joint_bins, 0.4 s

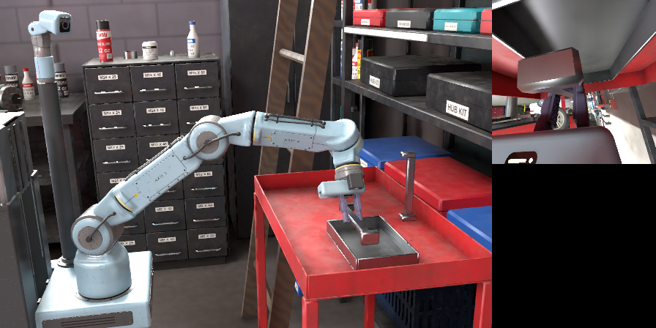R joints 14 47 0 51 -61 90 56, 689 -266 876, 0 -56 -83, 100 0 0, 20. Torso joints 281. Base. Camera 286 -1366 1349, 13 95 -28, 99 -14 -4

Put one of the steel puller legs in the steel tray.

126 128 125 133 124 121 137 0 128 128 128 128
